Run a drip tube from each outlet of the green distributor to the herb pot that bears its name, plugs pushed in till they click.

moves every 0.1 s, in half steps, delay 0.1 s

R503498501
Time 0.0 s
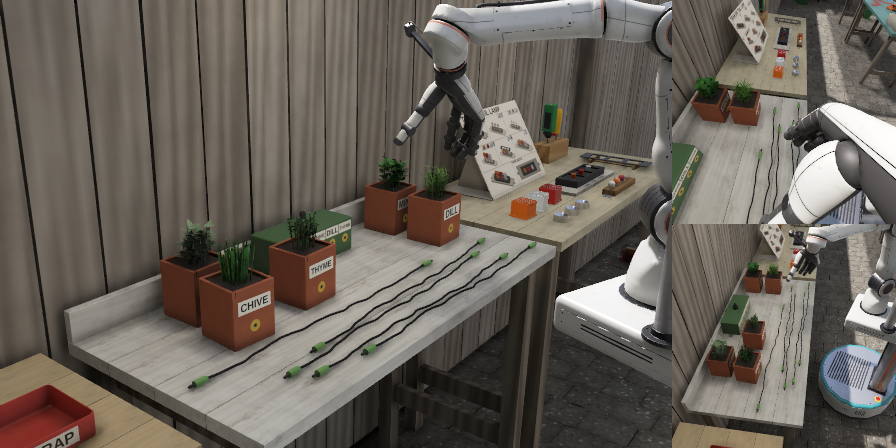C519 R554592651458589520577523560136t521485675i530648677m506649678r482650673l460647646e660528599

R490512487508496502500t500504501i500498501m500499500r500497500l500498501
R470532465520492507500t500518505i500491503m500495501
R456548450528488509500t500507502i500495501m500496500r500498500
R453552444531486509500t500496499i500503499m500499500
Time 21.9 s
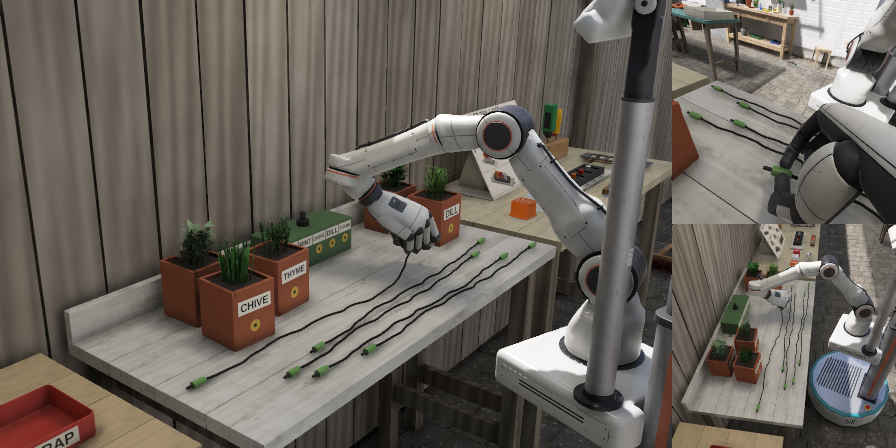C519 R554670691522590538589497454000t525550654i526578657m509564589r485561579l468559572e591581626

R462488495501464502500t501506497i501495497
R462490495501462502500t501505498
R462492495501462502500t501506498
R464492494501462502500t501507497i501494497
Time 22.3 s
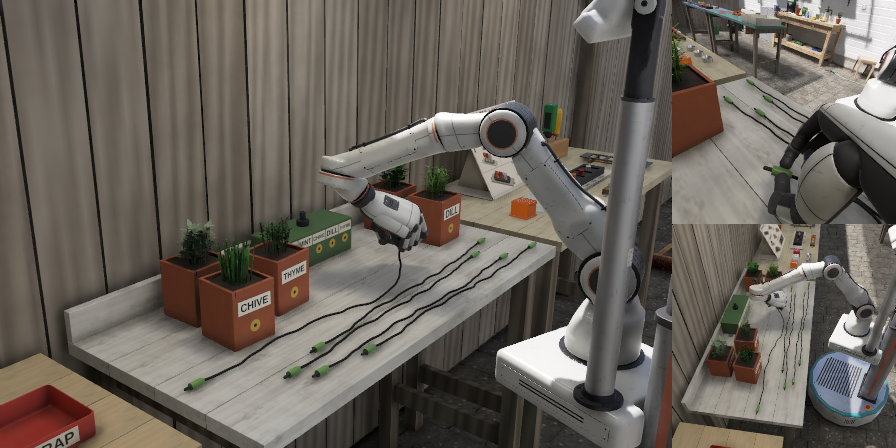C519 R544668690510590543598498481000t525550654i526578657m509564589r485561579l468559572e591578620

R464494494501462502500t501508497i501493497
R465494496501464502500t501509496i502492496
R463494497501464502500
R463498497499462503500t501510496i502491495
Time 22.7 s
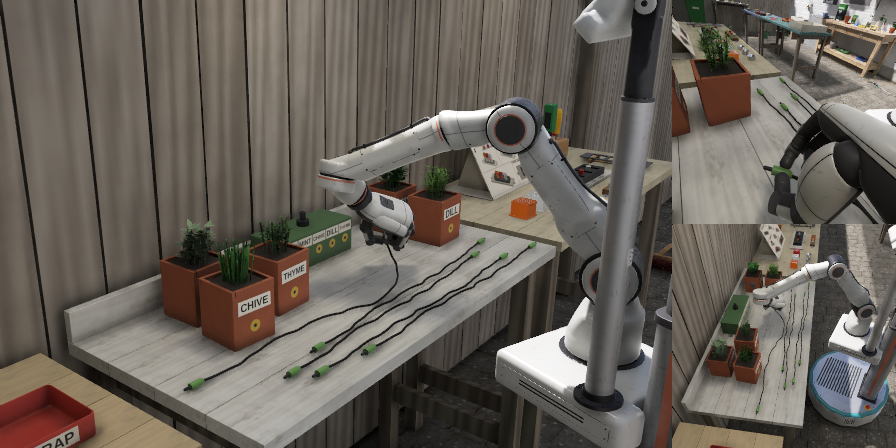C519 R535667689498589545600498509000t525550654i526578657m509564589r485561579l468559572e593575615

R463498497499462503500t501509497i501492496
R463500497501462502500t501510496i501491495
R462500495501462502500i501491496
R461502498499462503500
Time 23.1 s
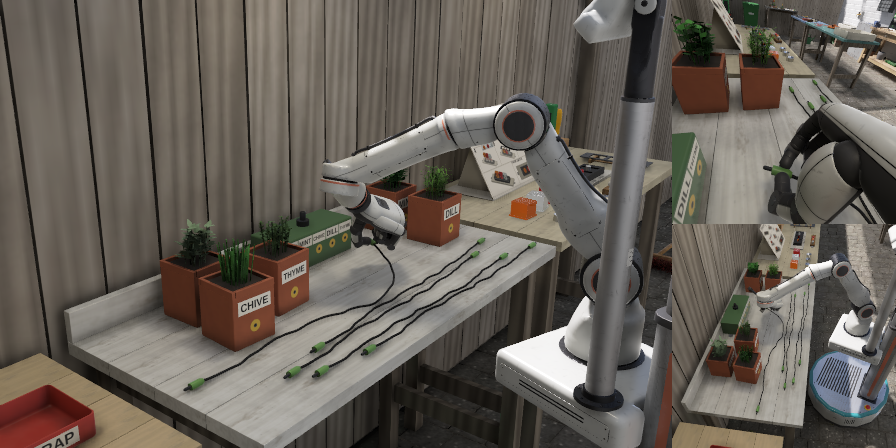C519 R525667688485589542593499537000t525550655i526578657m509564589r485561579l468559572e596573611

R462504499499464503500
R463508497499462503500
R463510497500462504500
R464510498500464504500
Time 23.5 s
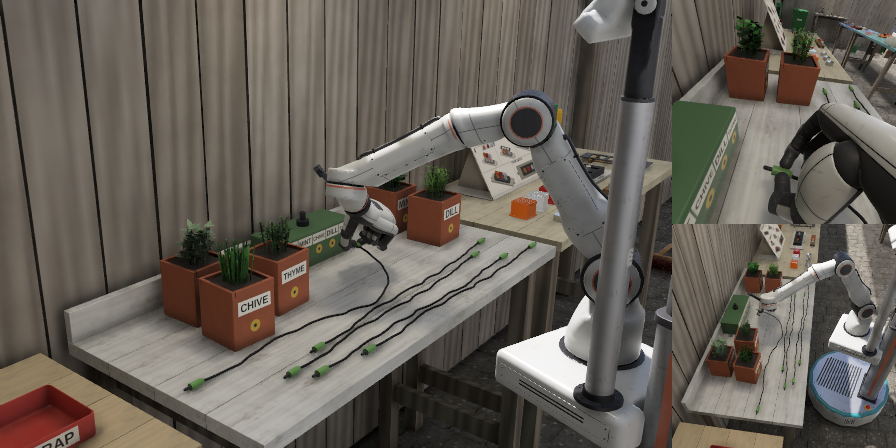C519 R515668687473590535579499562000t525550655i526578657m509564589r485561579l468559572e599571609

R467510499501466502500
R481506500501480502500
hold
hold
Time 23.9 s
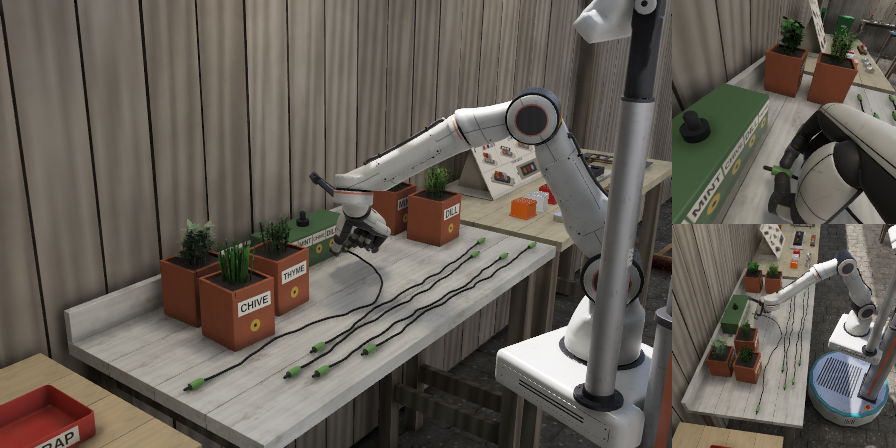C519 R508671687465589529563500578000t525550655i526578657m509564589r485561579l468559572e601569609

Rt501507497i501494497
R502498499t501504498i501496498
Rr500500501l501500501
Rm500500501
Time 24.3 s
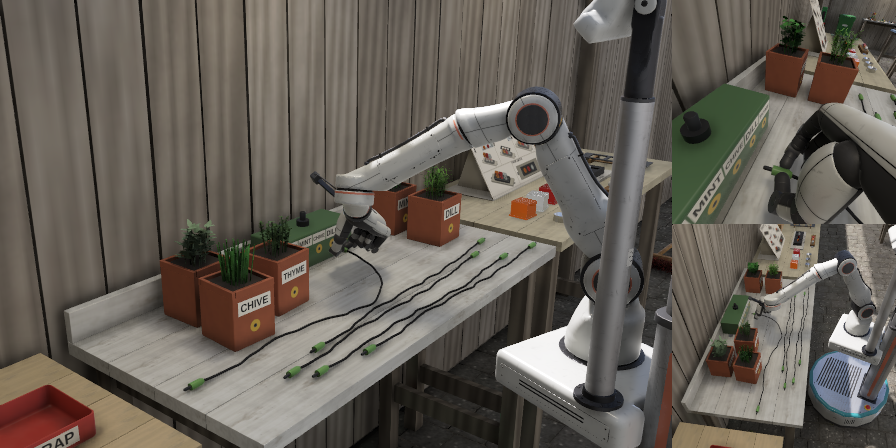C519 R508671687464589529563500578000t525550655i526578657m509564589r485561579l468559572e601569609

hold
hold
R485506507496500498500
R468512517494502494500
R464514522
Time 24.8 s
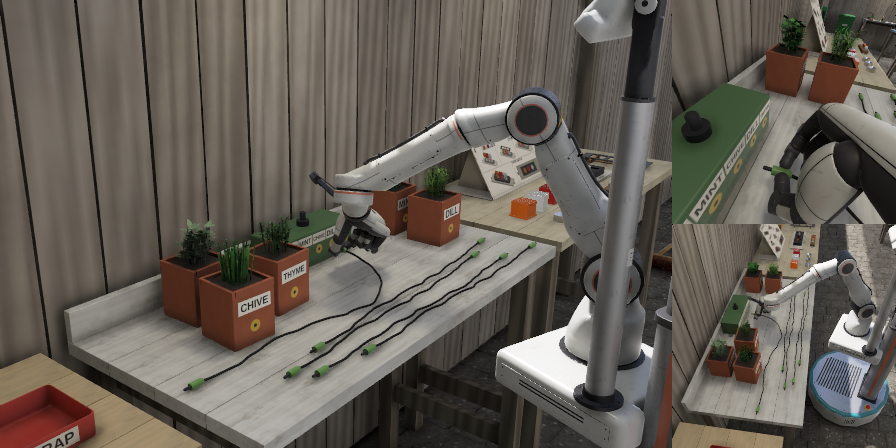C519 R507671687465589528563500578000t525550655i526578657m509564590r485561580l469559573e599570609

R472510519499502498500t501506498i501495497
R487502510i501494497m500500499
R498498504500500500500t501508497i501493496r500501499
Rt501507497i501494497
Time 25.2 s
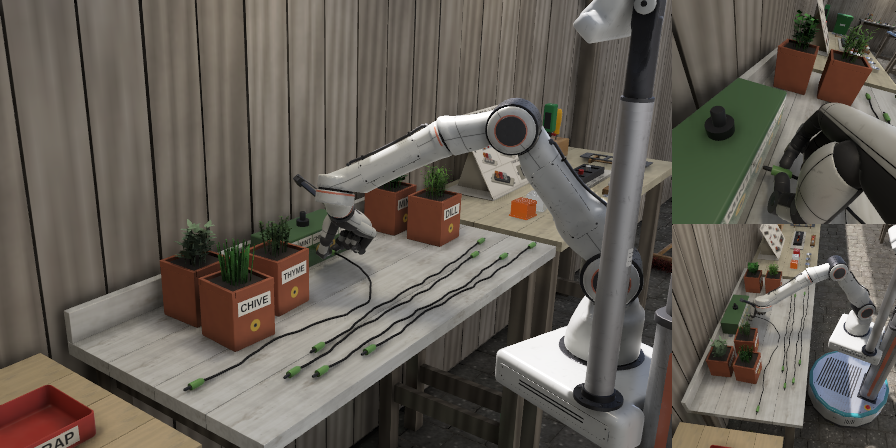C519 R500674691468591527564500577000t525550655i526578657m509564590r485561580l469559573e592576612

Rt501505498i501496498
hold
R498498501m500500501
R494500506r500499500
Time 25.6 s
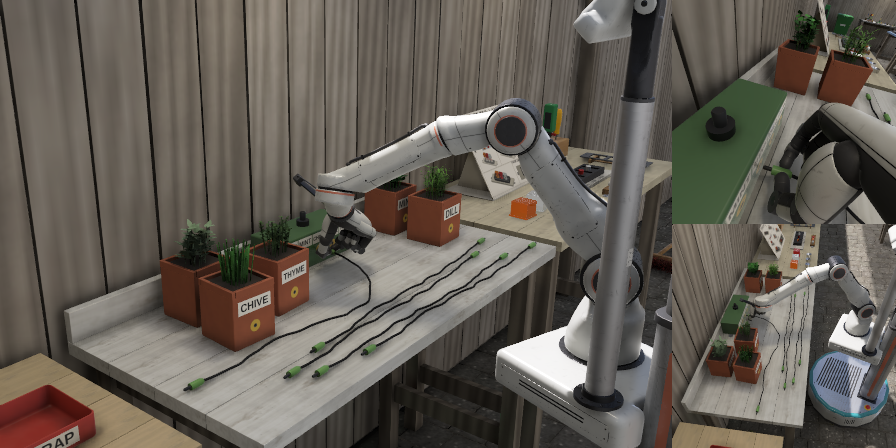C519 R500674691468591527564500577000t525550655i527578657m509564589r486561580l469559573e592576613

R492500507
R496498505
R499496503
hold
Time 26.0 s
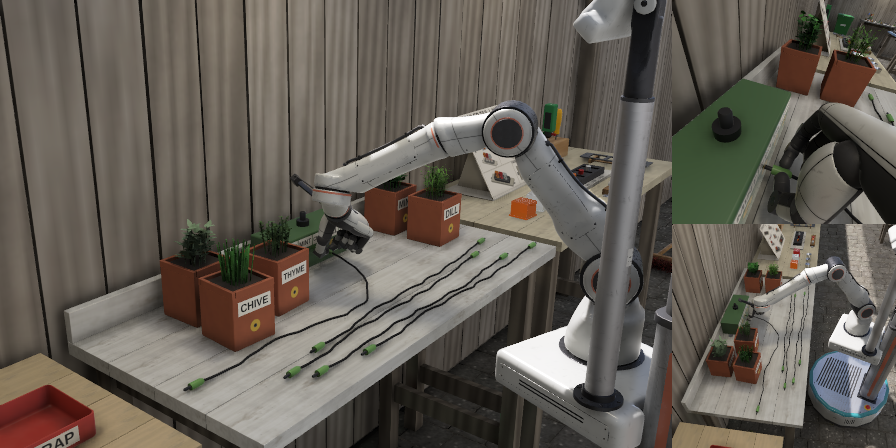C519 R498674692468591527564500577000t525550655i527578657m509564590r486560580l469559573e591577613

hold
hold
R500498500t501508496i501492496m500499502r500500501l501499501
R497498502t502512495i502488494
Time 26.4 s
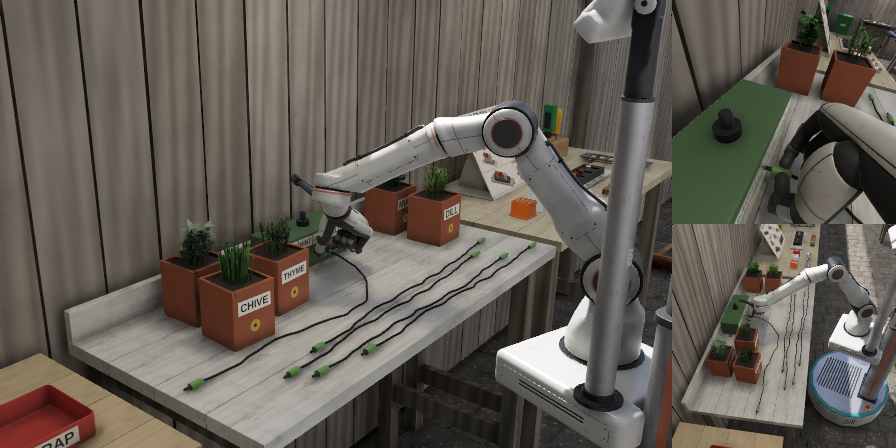C519 R498674692468591527564500577000t525550655i527578657m509564590r486560580l469559573e591577613

Rt502513494i502487493m500499500r500501500
R498496501t503516493i503485492m500501498l500501499
Rt503519491i503483490r500501499
Rt503521489i503480488
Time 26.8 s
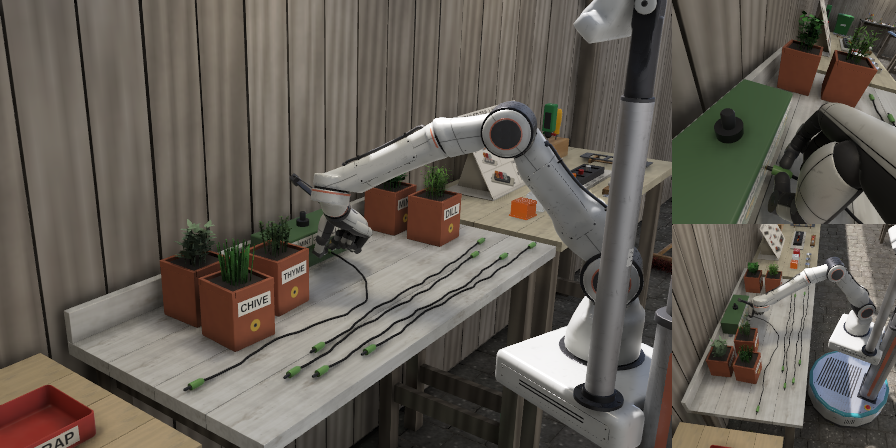C519 R498674692468591527564500577000t525551655i528577657m509563591r486561581l469559573e590577614

R497498502t503523487i501477485r499500499
R497498502t505526485i504475483
R495498508500504500500t505523487i505478486m500500499
R490498511500508500500t505526485i505476484
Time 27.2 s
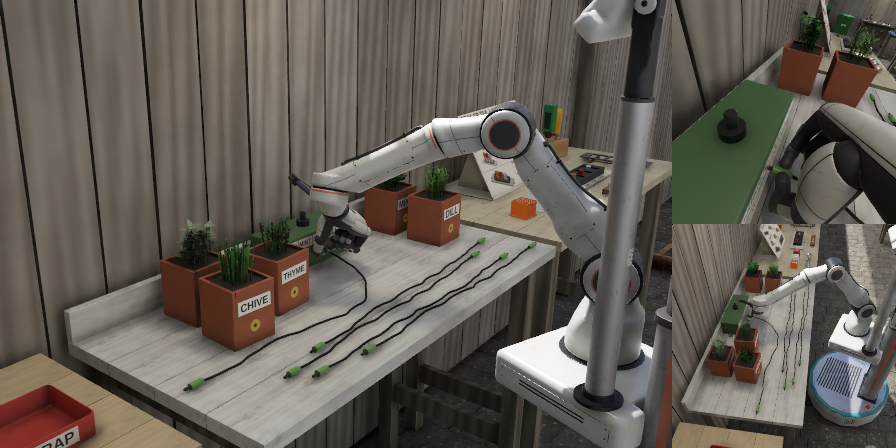C519 R497674693468591527564500577000t525551655i526577657m509564590r485561580l469559573e590578614

R488496512500508500500t505527484i506475483
R489496513
R489498513
R489496513501500502500t505527485i506474482
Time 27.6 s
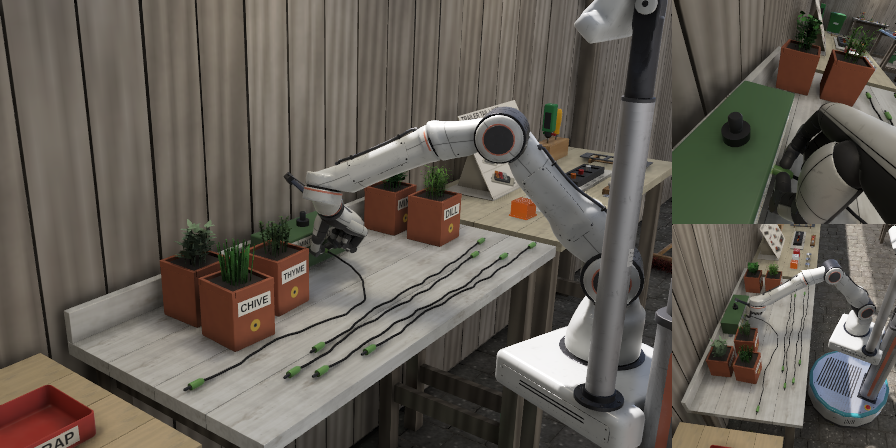C519 R496674694470591528568500574000t524551654i526577657m509564589r485561580l468559573e587580615

hold
hold
R495498508500498500500
R499498505500496500500
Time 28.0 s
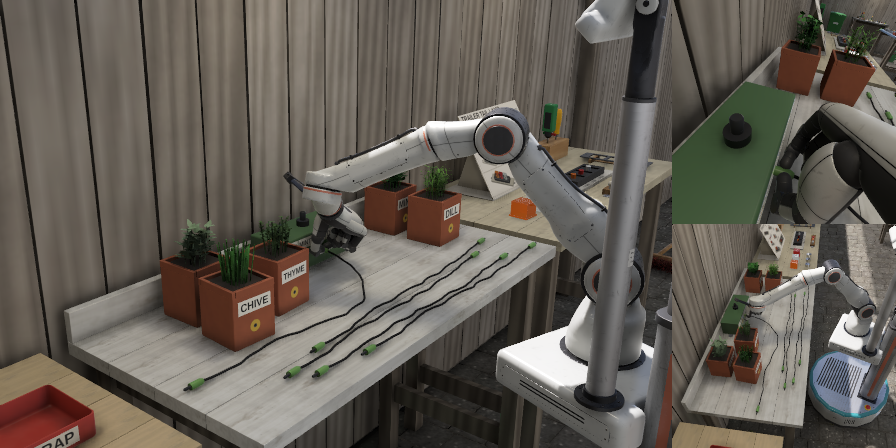C519 R495674694469591528568500574000t522551654i526578657m509564589r485561580l468559573e587581615

R502500503500496500500
R505500501500496500500
R504500500
hold
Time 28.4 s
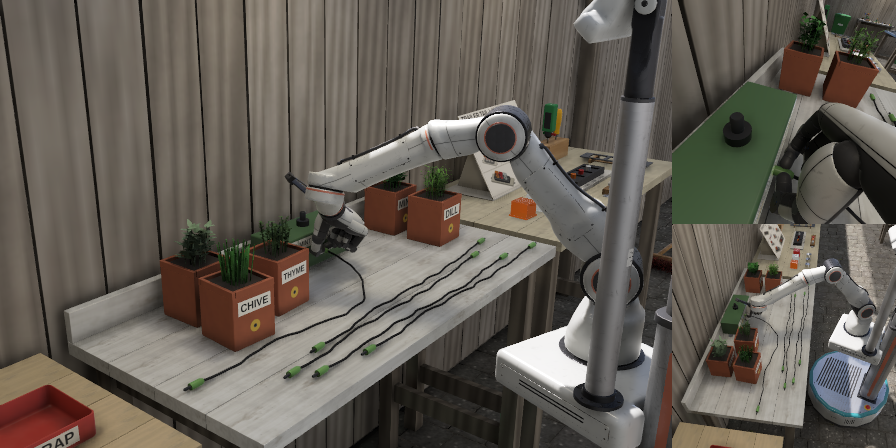C519 R496674694468591528565500576000t523551655i526577657m509564589r485561580l468559573e588579614

hold
R501500502t502514493i503486492
Rt499500500i500499500
R501498502t500499500i500501500
R503498501t500498500i499502500
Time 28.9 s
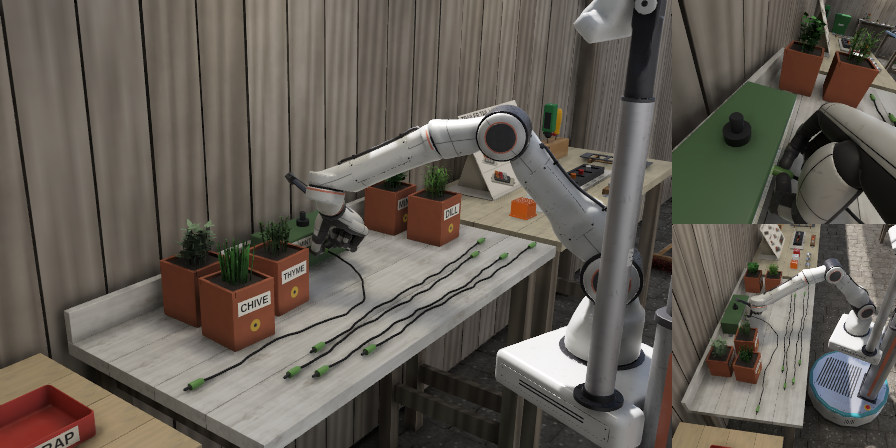C519 R496674694468591527565500576000t523550655i526578657m509564589r485561580l468559573e588579615

R506500499t500498500i499502500
R507498496t500498500i499502500
R505496497t501492500i499510499m500498506r500499502l501498503
R505490497t500485502i498514499m500497510r500497509l500498504
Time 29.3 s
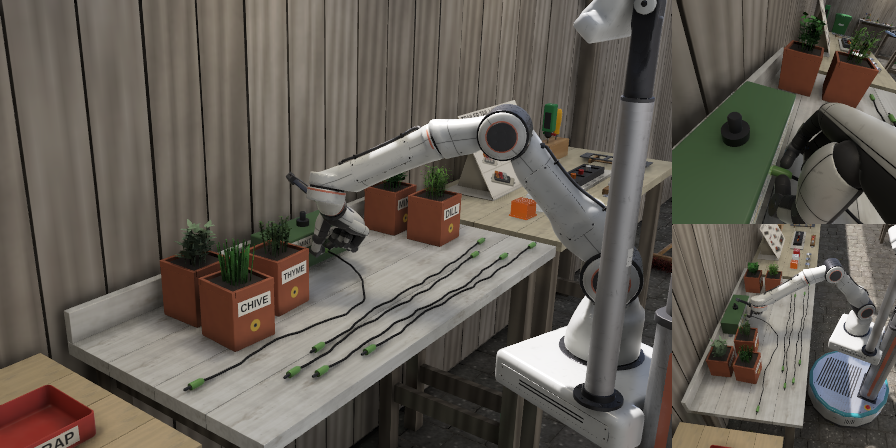C519 R496674694468591527565500576004t523547655i526581657m509564589r485561580l468559573e588579614

R505480497t500486501i498515499m500497511r500499507l501497508
R509468495t500495500m499500509r500499503l501499505
R516452488t500501499m499501506r500500503l501500504
R525438483l501500502
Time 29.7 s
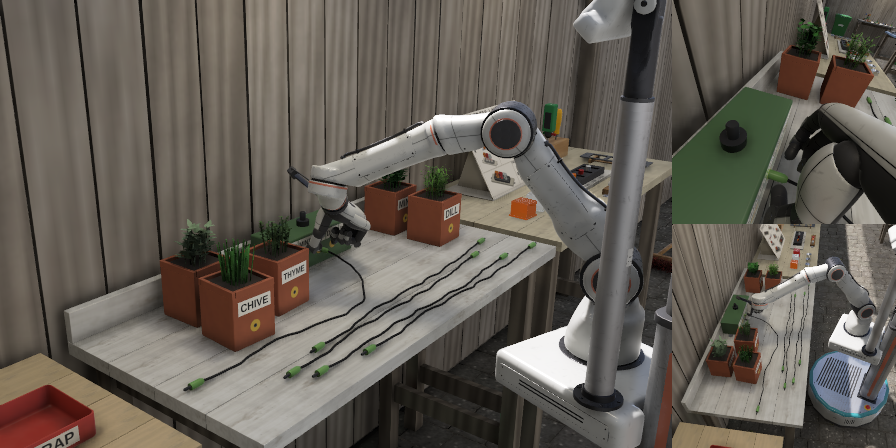C519 R497669693468591527565500576024t523534656i524598656m509561603r485558587l469556580e590577614

R529424478m500500502r500500503l501500502
R536422474r500500503l501500502
R547444465r500500503l500500502
R551470460
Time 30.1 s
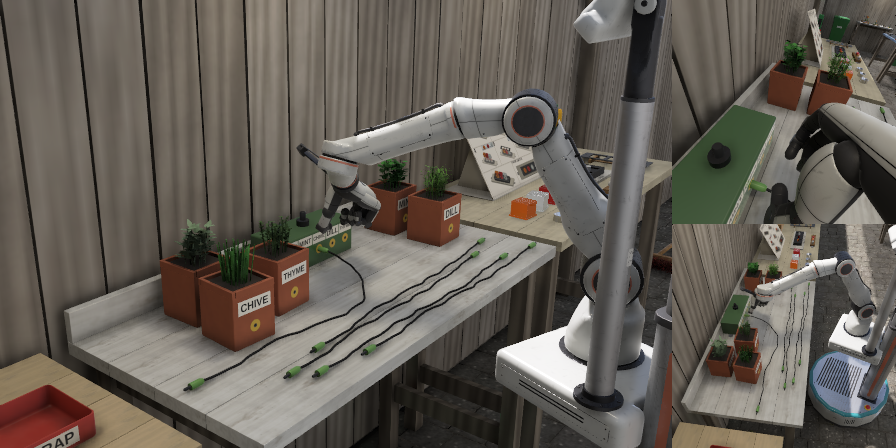C519 R504654688468591528565500576023t523535655i524598656m509561605r486558591l470556583e599570609

R535488472r500499502l501499501
R514496489
R504502500499500498500
hold
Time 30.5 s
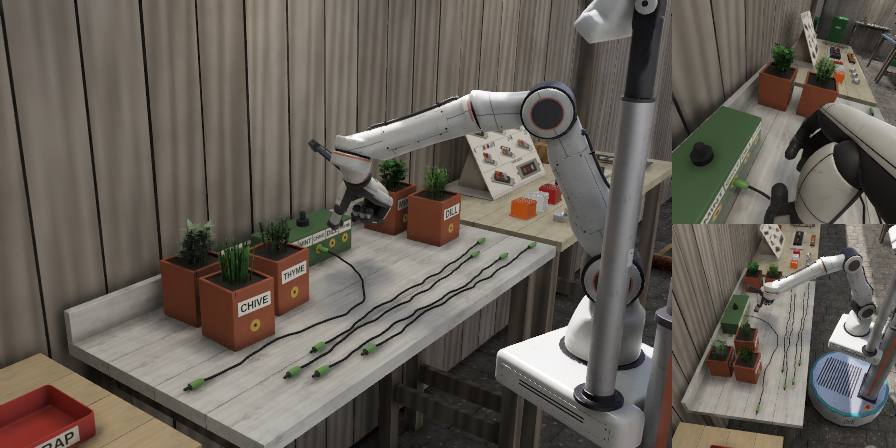C519 R510651683468591527565500576023t523535655i524598656m509561605r486557594l470555585e607566606

R503498501i500500501
Rt501497505i499505508m500500506r500499501
Rt501484516i497520518m499503527r500497516l501498505
Rt501466521i502538519m497531558r498510552l501501536
Rt501459514i504536511m497577562r495558574l496533565
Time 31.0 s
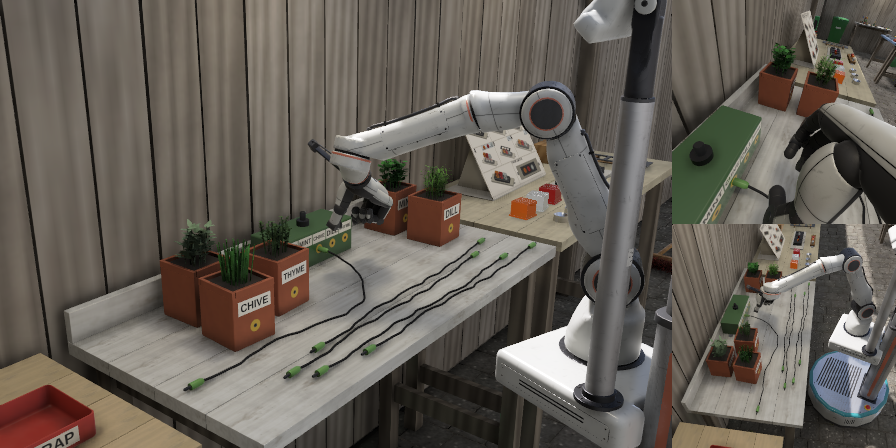C519 R510652683468591527565500576033t524530663i522607667m508561616r486555599l470554586e606566606

Rt498468503i506520502m498572538r496590556l488582554
Rt497484498i506510498m500545509r499566523l489585520
Rt497494498m501521500r502530500l496548496
Rr501514497l501515494
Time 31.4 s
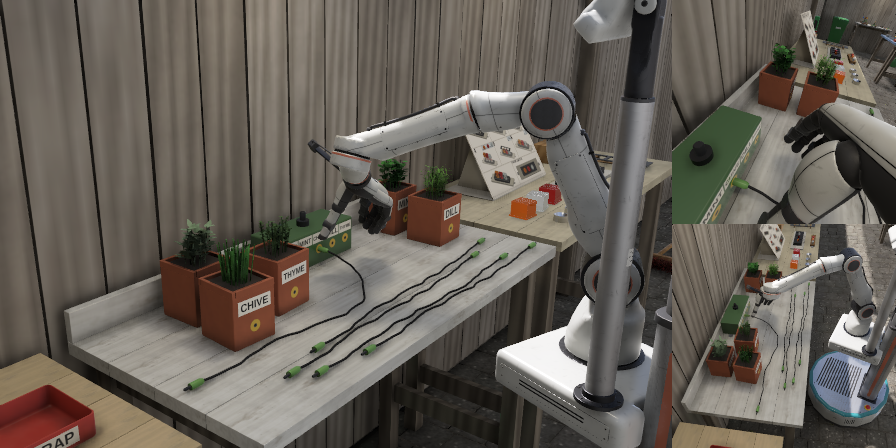C519 R510652683468591527565500576133t523486676i528644678m505638678r482636676l460629654e606566606

Rt500502501i500499501m500504500r500508498l501505497
R528492504502500503500t500502501
R571482509504498507500m500498500l499502499
R603474516505498509500l500500501
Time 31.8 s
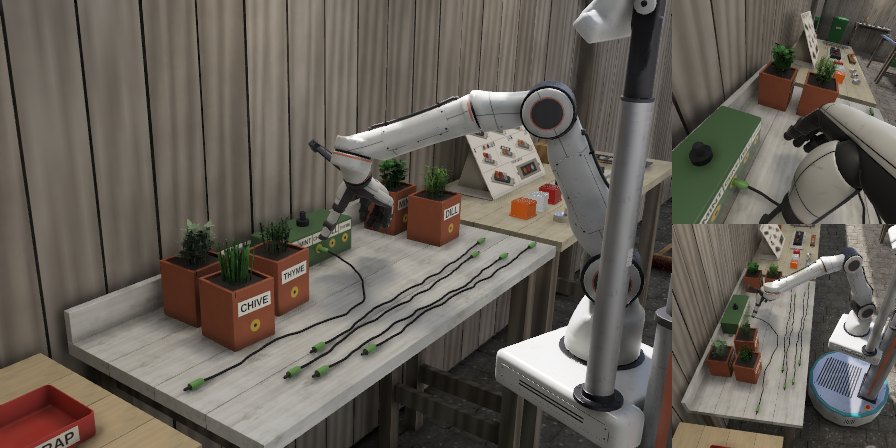C519 R511651684468591528565500576136t522486676i530647677m506647678r482647673l461644647e608565606

R607474520505500509500
R602480525507500508500l500500501
R602482530509500507500
R604484533509500507500
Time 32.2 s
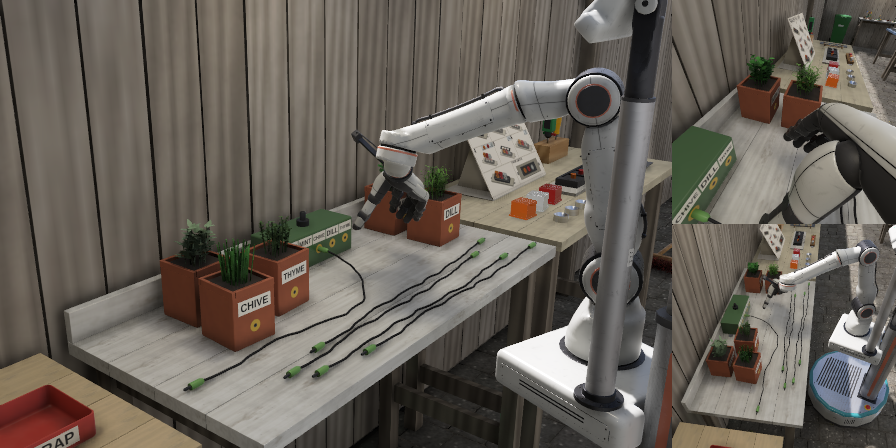C519 R532646688461587531564501577136t522487676i530646678m506647678r482647673l461644648e629559600

R601486537507500508500
R597488542507502508500
R596490547508502509500
R596494552510500508500
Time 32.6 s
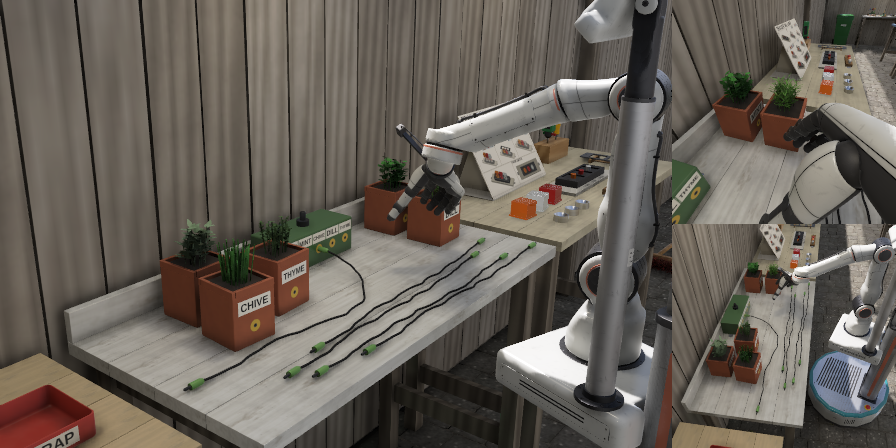C519 R554643696455582535563501578136t521487676i530646678m506646678r482647673l460645647e646557592

R591498555510500508500
R590500560511502510500
R585502564511502510500
R583506569510502508500
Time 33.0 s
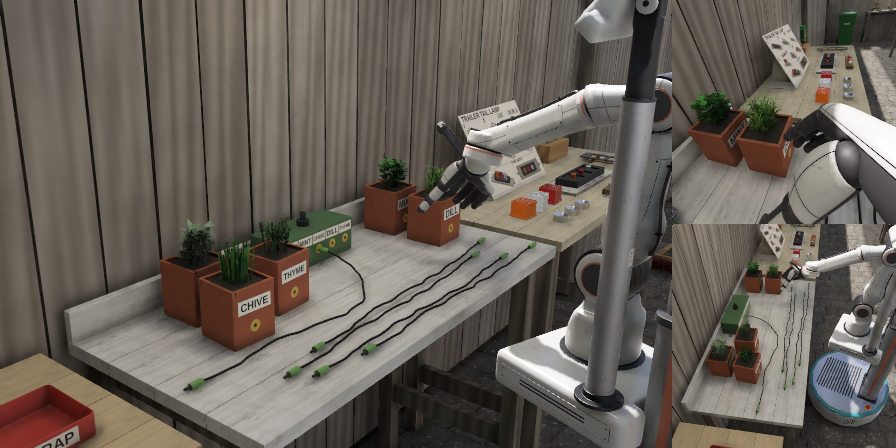C519 R573643708448576539561502579136t521487676i530646678m506646678r482647673l460645647e653559583

R573508571510502508500
R562512568510504508500
R549514562509504507500
R535512551508502505500
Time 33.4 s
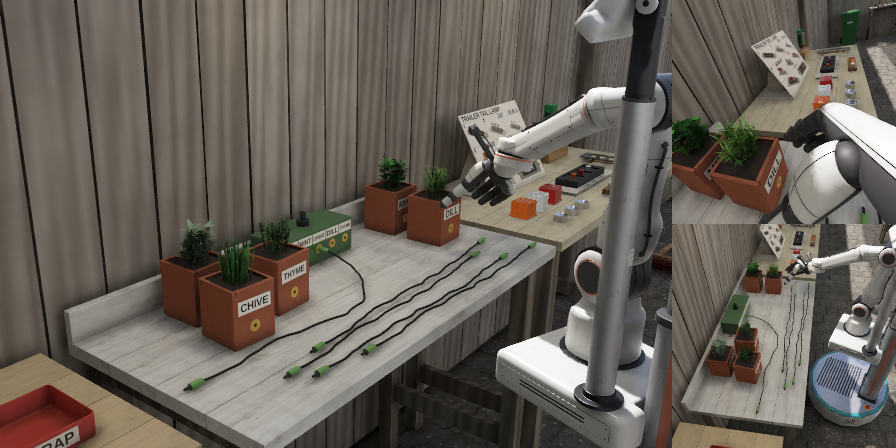C519 R588644723442569543560501580136t521487676i530646678m506646678r482647673l460645647e648558583

R517506529504502502500
hold
hold
hold
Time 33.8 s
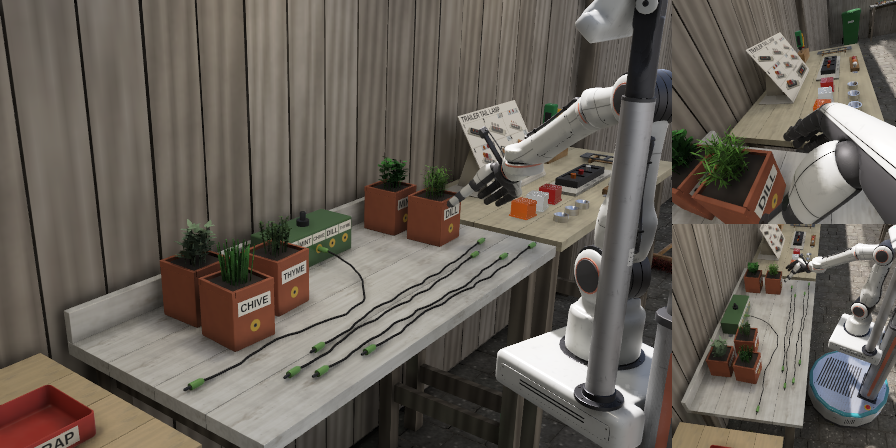C519 R593646730440567544560501580136t521487676i530646678m506646678r482647673l460645647e645558587

hold
hold
hold
hold
R486500515496500493500
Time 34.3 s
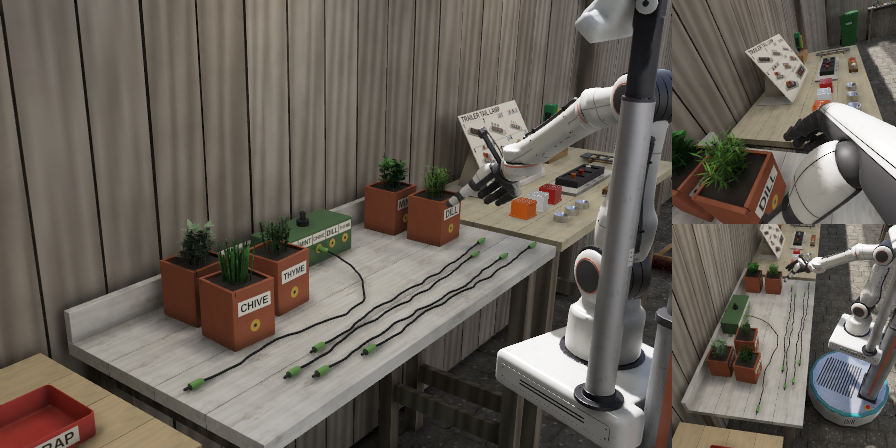C519 R593646730441567545561500579136t521487676i530646678m506646678r482647673l460645647e645558588

R473502528493500488500
R466506532489500486500
R461512533491500489500
R453520535496500493500
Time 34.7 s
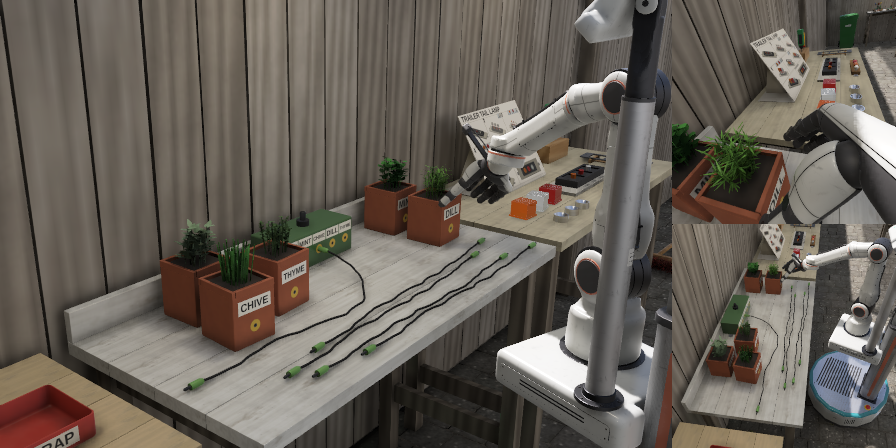C519 R587648735447574541561500579136t521487676i530646678m506646678r482647673l460645647e643557595

R452526536
R454524537
R462518530
R471510522
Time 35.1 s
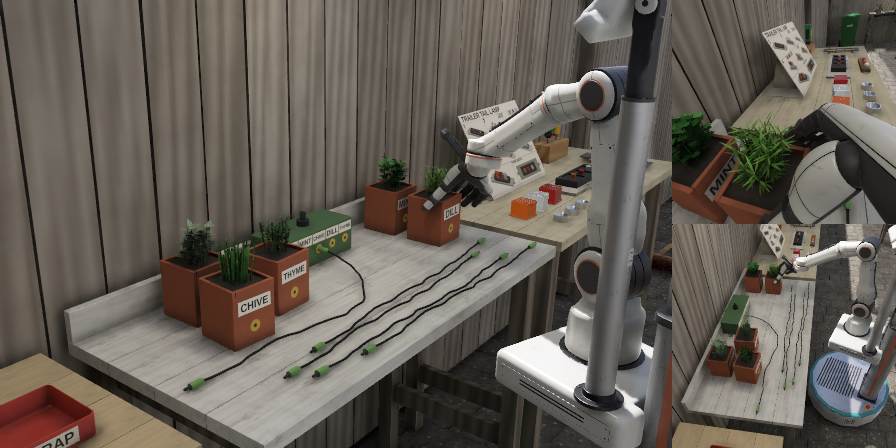C519 R577653743448576540561500579136t521487676i530646678m506646678r482647673l460645647e636559607

R483504515
hold
R501498502
hold
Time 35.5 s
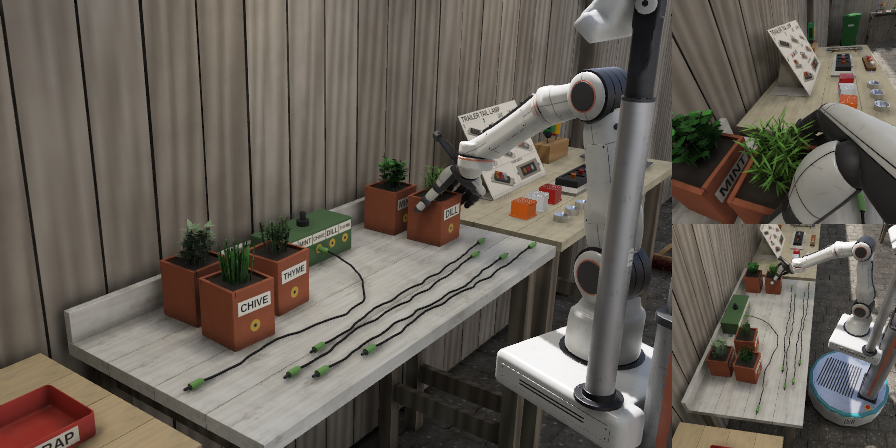C519 R573655746448576540561500579136t521485675i530646678m506646678r482647673l460645647e633560612

Rt500505502r500501500l500502499
Rt500504501i500494500m500494500r500495500l500498501
Rt501500500i500489500m500489500r500489500l501493504
Ri500489500m500489500r500489500
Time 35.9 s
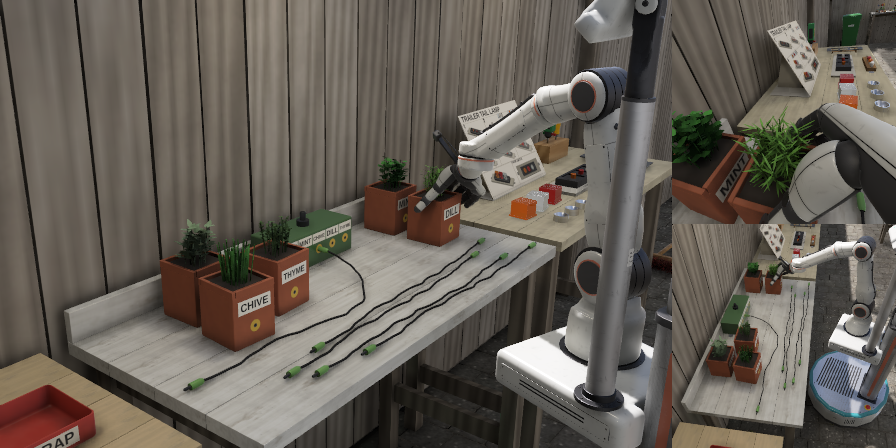C519 R573654745448575540561500579136t521483674i530641678m506643678r482644673l460644647e633560612

Rt501502501i500489500m500488500r500489500l500495502
Ri500488500m500488500r500489500l500494503
Ri500489500m500488500r500489500
Ri500489500m500488500r500489500l500492503
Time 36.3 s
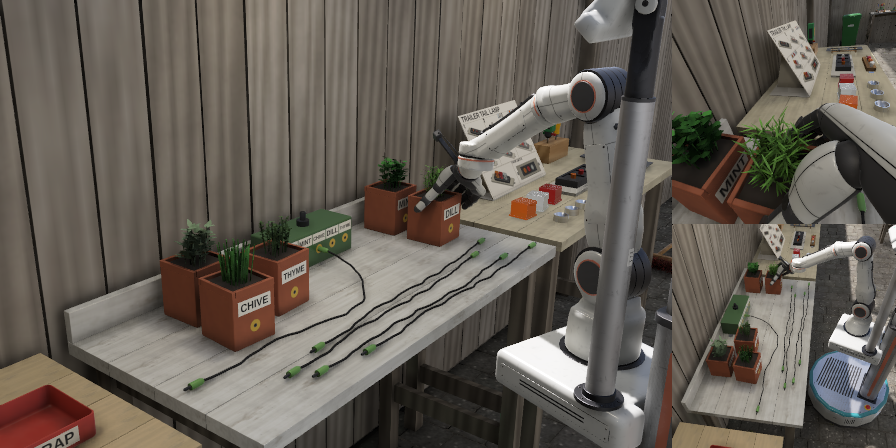C519 R573655746448575540561500579121t521483675i530625678m506626678r482628673l461636652e633560612

Ri500501500m500499500l500492503
Rt500522505i500493500m500498499r500499500l500490502
Rt501542507i500484499m500493499r500497499
Rt501553505i499475498m500487498r500494499
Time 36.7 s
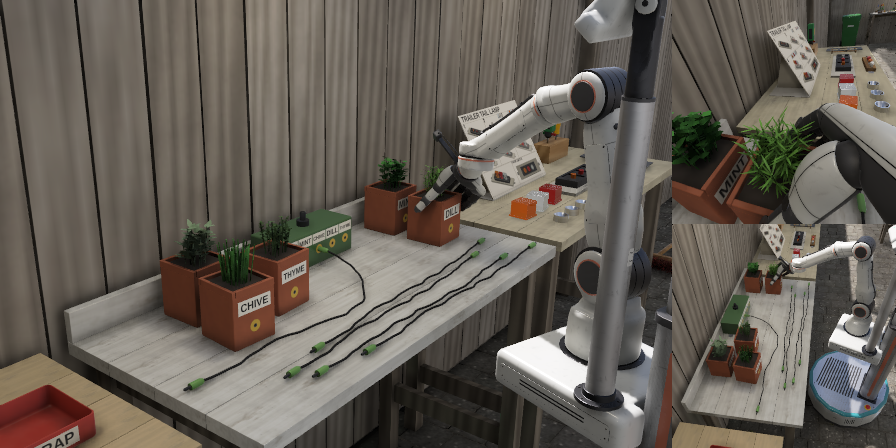C519 R574655746448575540561499579114t522487676i530623678m506623678r482623673l461624655e633560612

Rt500547504i499474498m500486498l500497501
Ri500473498m500485498r501492500l500495501
R503500501l501496501
hold
Rt499543503
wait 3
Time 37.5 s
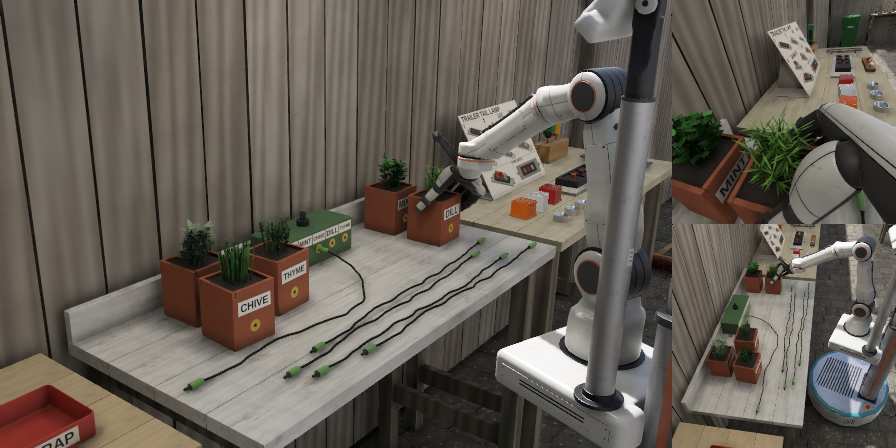C519 R573655746448575541561499579108t522494677i530623678m506623678r482623673l461623655e633560612

hold
R503486501500500500500t498542503
R500474500502500499500
R500462500503500498500
R498452497505500497500t502544503i500475498m501487498r500494499l501497501
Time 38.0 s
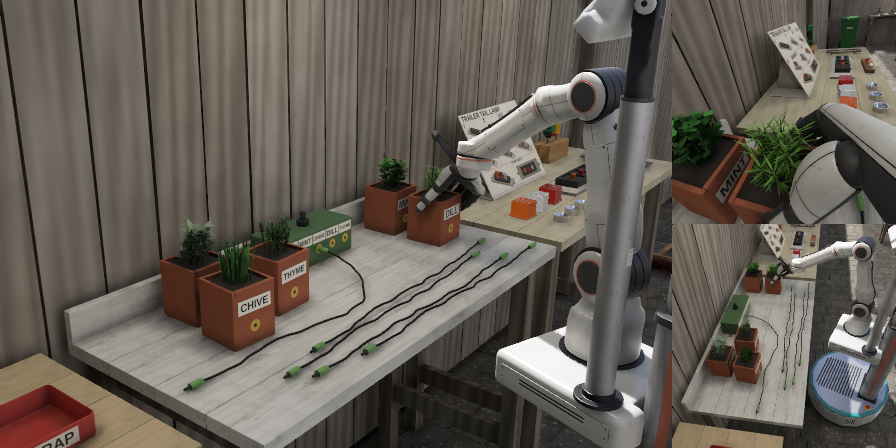C519 R573654746449576541561498579108t520494677i529623678m505624678r482624673l460623655e633560611

R484448481
R473440463503500498500
R452450447t506542503l502496501
R440468438500502500500
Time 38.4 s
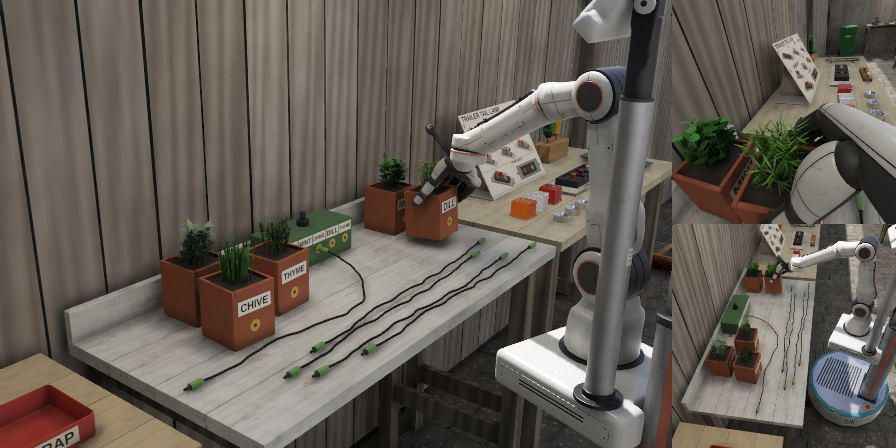C519 R568646741451575544562494579106t517497678i529623678m505624678r481624673l459626655e634559607

R433486435
R432486438
R429482444
R425482452
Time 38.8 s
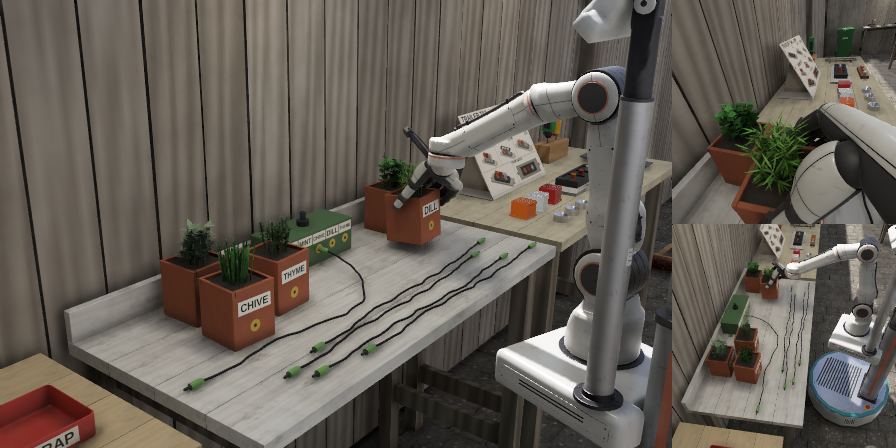C519 R553646728452575545563494578106t517496678i529624678m505624678r481625673l459626655e633559605

R425482464
R435482476
R451486485
R471490490
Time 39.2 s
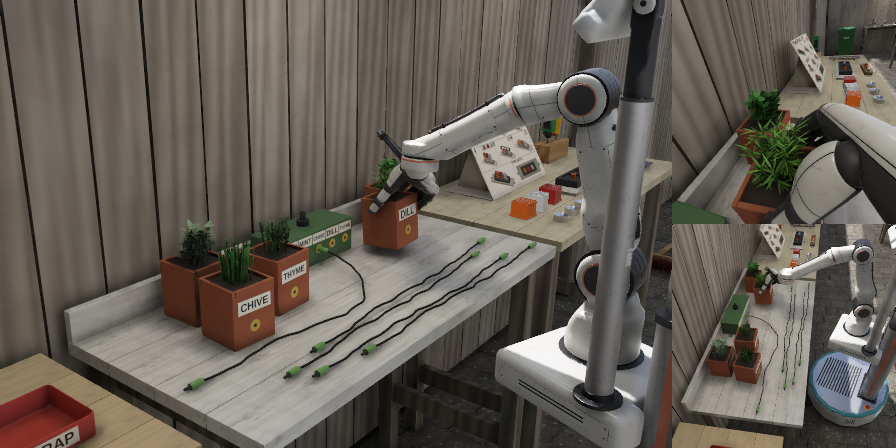C519 R537646722452575545563494578106t517496678i529624678m505624678r481625673l459626655e626560607

R489496493
R500500496
R505502497
R505504497
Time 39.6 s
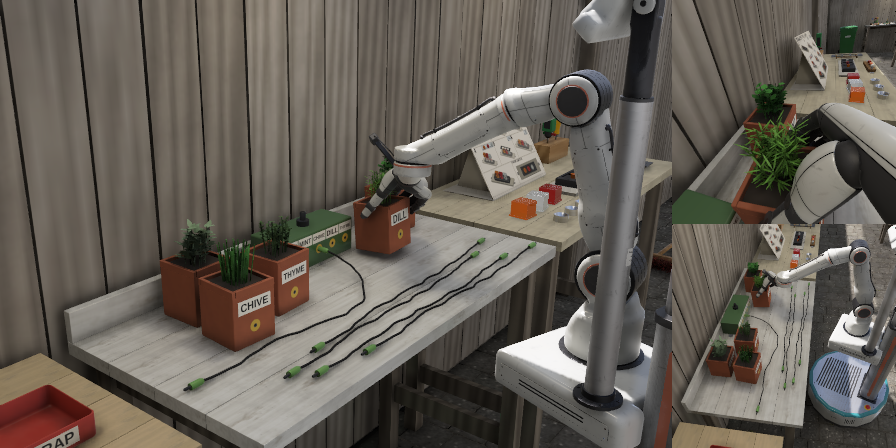C519 R534650721451575544562494578106t517497678i529624678m505624678r481625673l459626655e623561609

R505504497
R505502497
R506500499
hold
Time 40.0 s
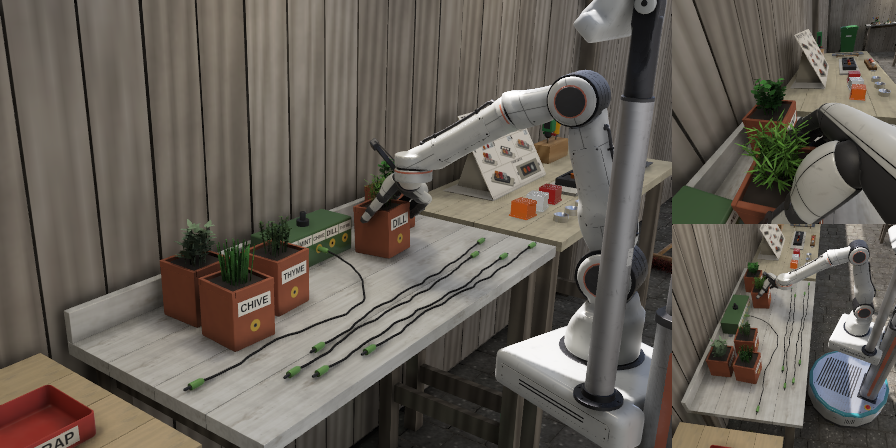C519 R534652721451575545562494578106t517496678i529624678m505624678r481625672l459626655e622561609

hold
R501510502497502499500t502521503i500487500m500493499r501497500l501498500
R501506502t499500500i499500500m500499500r499500500l500501500
R501502502t500499500i500501500m500501500r500501500l501499501
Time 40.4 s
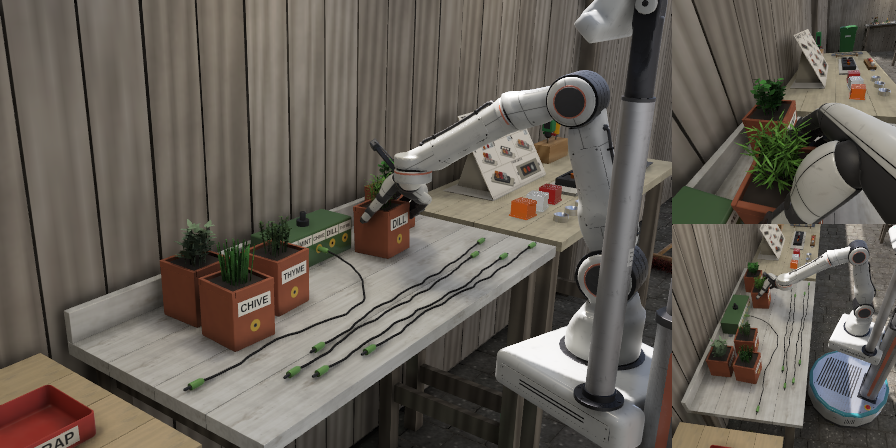C519 R534652721451574545563494578109t516494677i528624678m505625678r481625673l459626655e621561610

R500500500t502500500i501501500m500502500r500502500l500502500
R503504498t502500500i501502500m500502500r500503500l501499500
R504506495t501499500i500503500m500503500r500503500l501501499
R514506489494500501500t502494499i500513500m500512500r500512500l501510496
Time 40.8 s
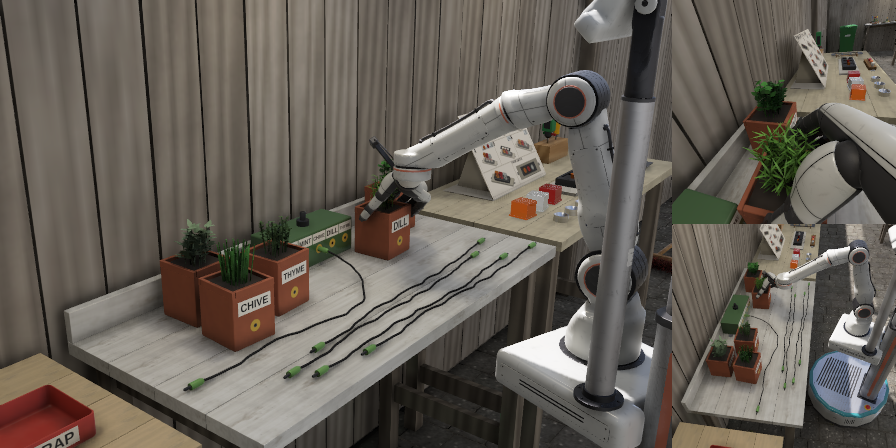C519 R533651722451575545563495578112t517493677i529626678m505627678r481628673l458628654e622561610

R526500482492500502500t504492498i500519500m501519500r501515500l500516493
R537488473493500504500i501515499r501513500l502515493
R544478464t502497499r501509500l502507496
R549472461m500502499l501504498
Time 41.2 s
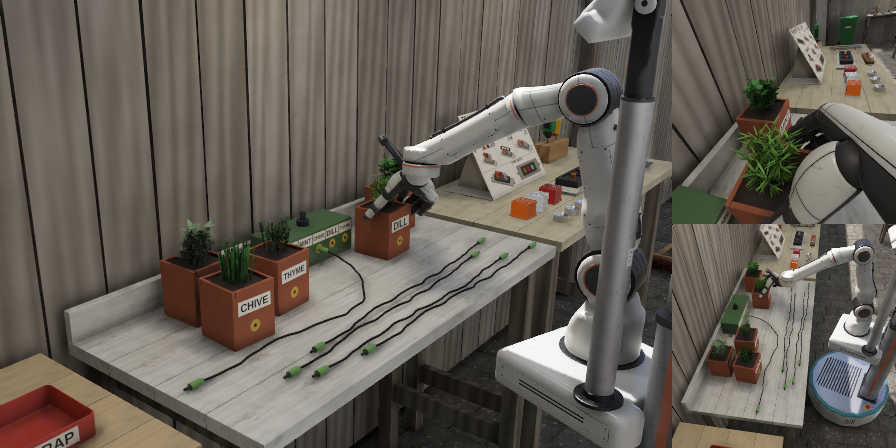C519 R539650717449575542563499578136t521485675i529646678m506645679r482644673l460643648e626560607

R553470459r500502500
R554468458497500499500
R553470459t500501501
R534482475t500502501
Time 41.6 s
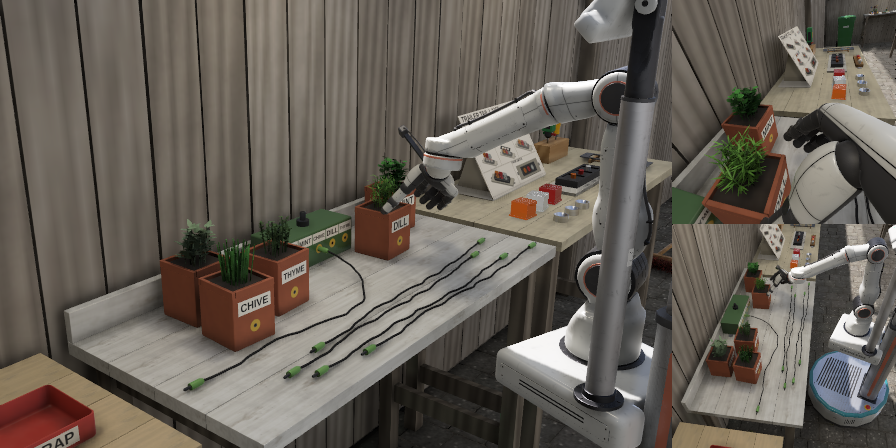C519 R550643708448575542563500578136t521485675i530646677m505646678r482647673l460646647e639557597

hold
R500502500
hold
R502498499
